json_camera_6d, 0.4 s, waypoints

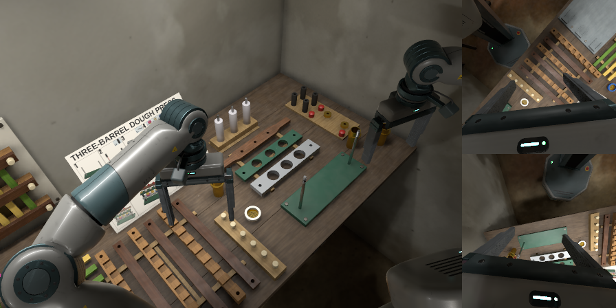R 407 -12 882, 6 66 75, -93 32 -20, 128. L -69 145 796, 7 80 60, -100 8 1, 128. Base. Camera 997, -6 -66 -75
{"right": {"position": [0.407, -0.012, 0.882], "rotation": [0.371, 0.680, -0.633, -0.927, 0.317, -0.203], "gripper": 0.128}, "left": {"position": [-0.069, 0.145, 0.796], "rotation": [0.038, 0.599, -0.800, -0.997, 0.080, 0.012], "gripper": 0.128}, "base": [0.000, 0.000, 0.000]}

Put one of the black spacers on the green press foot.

{"right": {"position": [0.412, -0.014, 0.889], "rotation": [0.370, 0.678, -0.635, -0.927, 0.314, -0.205], "gripper": 0.128}, "left": {"position": [-0.065, 0.140, 0.799], "rotation": [0.039, 0.596, -0.802, -0.997, 0.079, 0.010], "gripper": 0.128}, "base": [0.034, -0.060, 0.165]}
